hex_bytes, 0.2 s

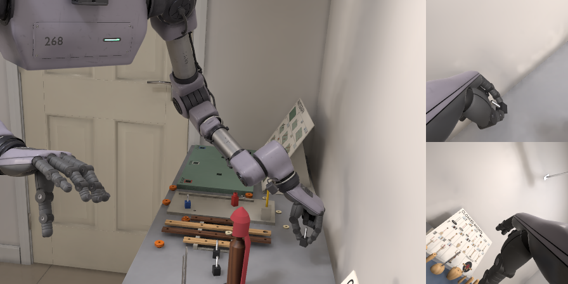R -197 344 661, 50 71 -50, 75 -64 -17, 96, tips 15 -12 123, 26 105 124, 5 106 125, -16 106 122, -40 102 103. L 271 595 1078, 0 100 -1, -98 0 21, 3, tips 13 -34 124, 22 -59 125, 5 -44 64, -12 -41 57, -27 -39 53. Base. Camera 690, 2 31 95, 100 -6 0

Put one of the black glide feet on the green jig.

80080080080080080000080080080080080080080080080080080080080080080086D79F6B080B800861FFF8008008008008008008007F37F7800800800800800800800800800
